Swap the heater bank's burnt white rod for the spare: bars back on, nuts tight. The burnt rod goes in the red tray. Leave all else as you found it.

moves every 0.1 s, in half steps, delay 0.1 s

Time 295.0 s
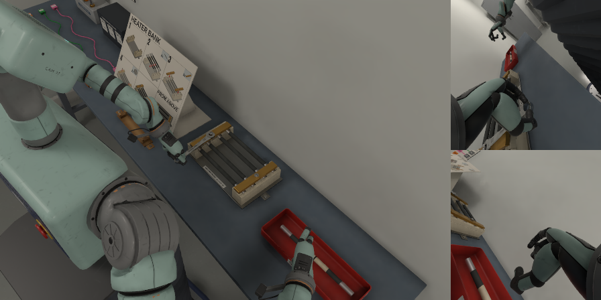C550 R548717353524574563527433569028t513511590i513567592m505536563e479685262 L459739437511599504426506567007t513475591i515449592m506462553e379662478

L467498541500534500500t505481490i504518487
L470498544500534500500
L473498544500534500500
L477498546500534500500
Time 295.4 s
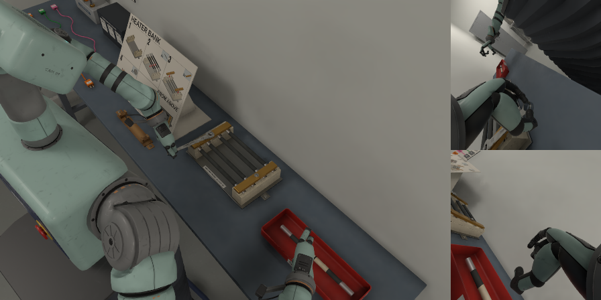C550 R548717353524574563527433569028t513511590i513567592m505536563e479685262 L454739445512599501443506582007t514475591i515449592m506462553e378657479

L478498547500536500500
L481498547500536500500
L485498549500534500500
L488498549500534500500
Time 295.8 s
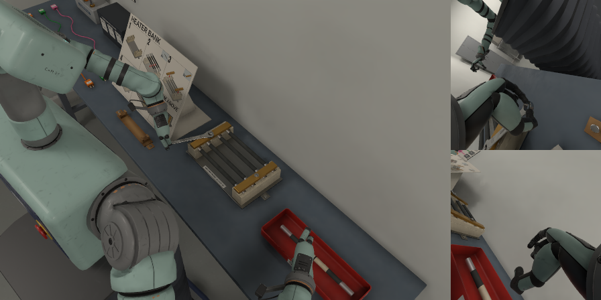C550 R548717353524574563527433569028t513511590i513567592m505536563e479685262 L450739456512599497471506595007t514475591i516449593m506462553e378660478

L491498549500534500500e531498501
L494498544500528500500
L496498537501522499500
L498498524501514499500
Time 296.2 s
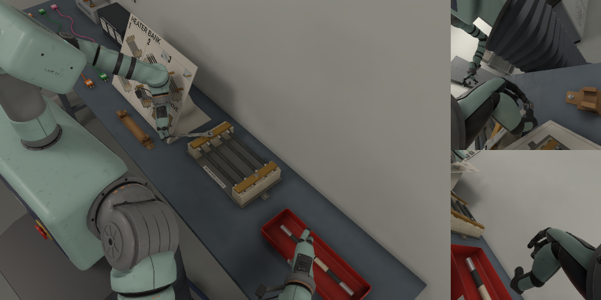C550 R548717353524574563527433569028t513511590i513567592m505536563e479685262 L449739464511599494493507600007t514475591i515448593m506462553e384660478

hold
hold
hold
L499498499500494500500
L498498491500488500500
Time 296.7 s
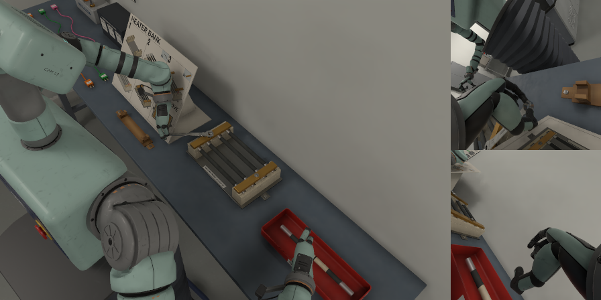C550 R547717353524574563527433569028t513511590i513567592m505536563e479685262 L449739464511599495495506600007t514475591i516448593m506462553e384660478

L498498489500486500500
L498498486500488500500
L498496489500492500500
hold
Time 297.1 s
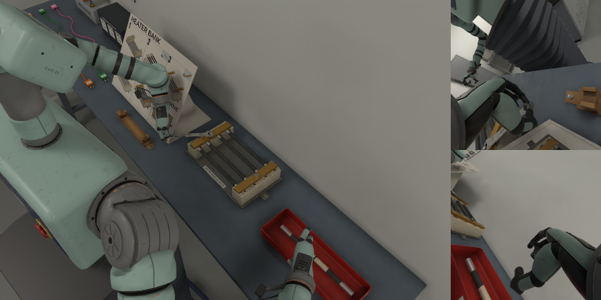C550 R547717353524574563527433569028t513511590i513567592m505536563e479685262 L449739462511599496486506599007t514475591i516448593m506462553e381660479

hold
hold
hold
L494498500
L490498498
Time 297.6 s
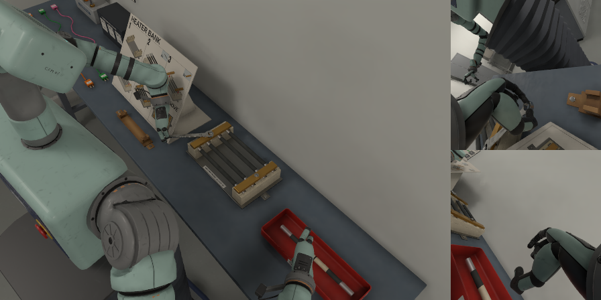C550 R547717353524574563527433569028t513511590i513567592m505536563e479685262 L449739461511599496485506599007t514475591i516448593m506462553e381660479

L489498497
L487496495
L487496495
L487498498
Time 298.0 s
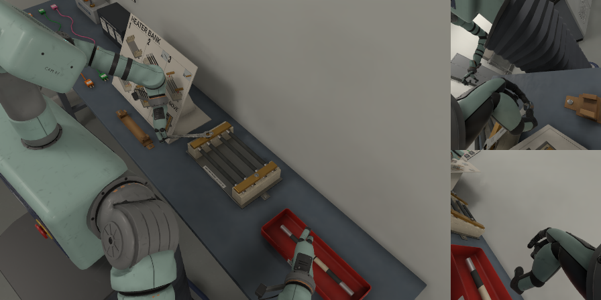C550 R547717353524574563527433569028t513511590i513567592m505536563e479685262 L446739461511599496485506599007t514475591i516448593m506462553e379659479

L487498498
L489498497
hold
hold
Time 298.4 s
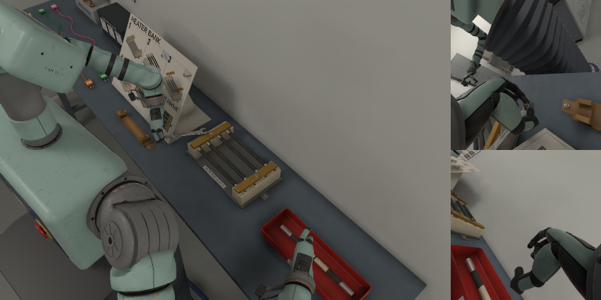C550 R547717353524574563527433569028t513511590i513567592m505536563e479685262 L444739460511599496485506599007t517475591i515449592m506462553e377659479

L499496499
hold
hold
hold
L500474494501506501500t500484492i503517490m500500499
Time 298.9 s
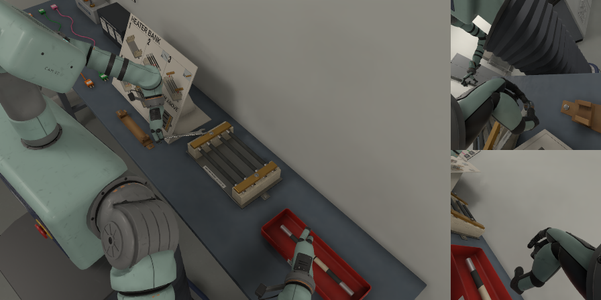C550 R547717353524574563527433569028t513511590i513567592m505536563e479685262 L444739460511599496485506599007t517475591i515449592m506462553e377659479

L503448492503512503500t500486493i503515491
L509432495501510504500t499487493i502514492e514456512
L517424498500506506500t499488494i503513493
L524420500500504506500t499489494
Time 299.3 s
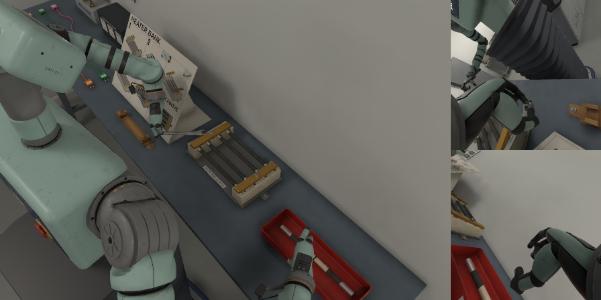C550 R547717353524574563527433569028t513511590i513567592m505536563e479685262 L446727459508600496491504600008t518476591i517449593m506462552e379650481

L531422501500502506500
L540428502498502504500t498488494
L548434502498502504500
L555440504498500507500t500489495
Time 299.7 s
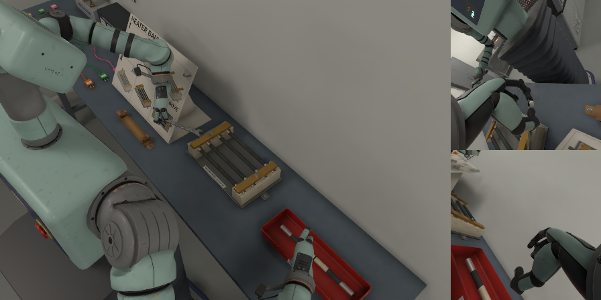C550 R547717353524574563527433569028t513511590i513567592m505536563e479685262 L453711460505600496492504600008t516476591i525450593m506462552e386643482

L557444502498500507500t502491496i493510493e561470495
L544440500t500497500i495500501e543470496
L531438496500498500500t500498500i498499502e521484497
L533458477500488500500t499503503i498497504m500501510e519496496
